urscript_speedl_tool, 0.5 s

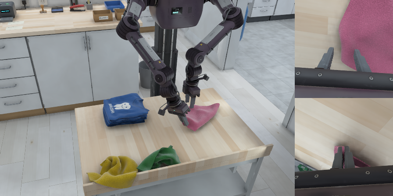R 203 870 1053, 46 89 -6, -61 36 71, 3. L 245 868 1222, 0 100 0, 33 0 -94, 46. Base. Camera 1713, 1 56 83, 100 -2 0

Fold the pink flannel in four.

speedl(in_tool([0.000, 0.000, 0.000, 0.00, 0.00, 0.00]), a=5) # right
rq_move(255) # right
speedl(in_tool([0.000, 0.001, 0.038, 0.00, 0.00, 0.00]), a=5) # left
rq_move(148) # left
set_base([0.000, 0.000, 0.000])
